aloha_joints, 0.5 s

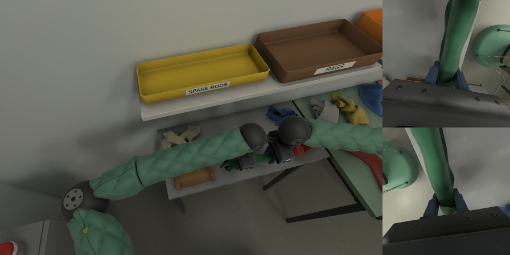R joints 79 46 -74 124 88 -101 -12, 627 -142 60, 0 0 -100, 100 -3 0, 34. L joints 88 31 -84 117 91 -95 -6, 632 -6 62, 0 0 -100, -100 4 0, 34. Torso joints 455. Base. Camera 417 211 748, 52 -9 -85, -21 -98 -3
[1.542, 0.540, -1.474, 2.045, 1.580, -1.654, -0.108, 0.31, 1.379, 0.807, -1.283, 2.160, 1.532, -1.765, -0.208, 0.31, 0.455, 0.000, 0.000, 0.000]

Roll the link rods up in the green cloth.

[1.552, 0.539, -1.464, 2.050, 1.596, -1.664, -0.091, 0.29, 1.390, 0.807, -1.273, 2.163, 1.549, -1.775, -0.201, 0.29, 0.455, 0.000, 0.000, 0.000]
